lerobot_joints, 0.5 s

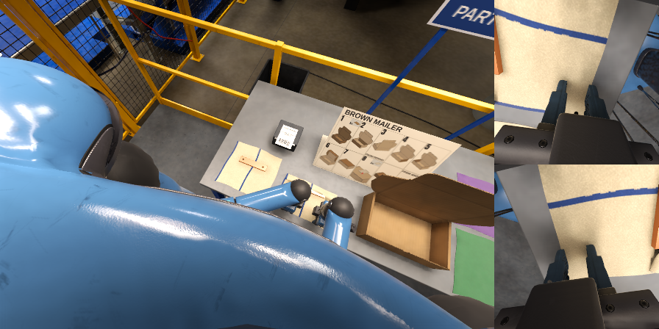R joints -4 -19 110 0 -91 -86, 313 -201 20, 0 0 -100, 100 0 0, 28. L joints -50 1 90 0 -92 -40, 314 -62 19, -1 0 -100, -100 0 1, 28. Torso joints 746. Base. Camera 84 24 868, 36 17 -92, 42 -91 0
{"right_j1.pos": -3.7, "right_j2.pos": -19.2, "right_j3.pos": 110.0, "right_j4.pos": -0.1, "right_j5.pos": -91.0, "right_j6.pos": -86.4, "right_grip.pos": 30, "left_j1.pos": -49.7, "left_j2.pos": 1.4, "left_j3.pos": 90.5, "left_j4.pos": 0.2, "left_j5.pos": -92.3, "left_j6.pos": -40.0, "left_grip.pos": 30, "t1.pos": 746.2, "forward.pos": 0.0, "left.pos": 0.0, "turn_left.pos": 0.0}

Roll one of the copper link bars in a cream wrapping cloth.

{"right_j1.pos": -3.7, "right_j2.pos": -13.1, "right_j3.pos": 107.2, "right_j4.pos": -0.1, "right_j5.pos": -94.3, "right_j6.pos": -86.6, "right_grip.pos": 30, "left_j1.pos": -46.6, "left_j2.pos": 6.3, "left_j3.pos": 86.9, "left_j4.pos": 0.2, "left_j5.pos": -93.6, "left_j6.pos": -42.7, "left_grip.pos": 30, "t1.pos": 746.2, "forward.pos": 0.0, "left.pos": 0.1, "turn_left.pos": 0.0}
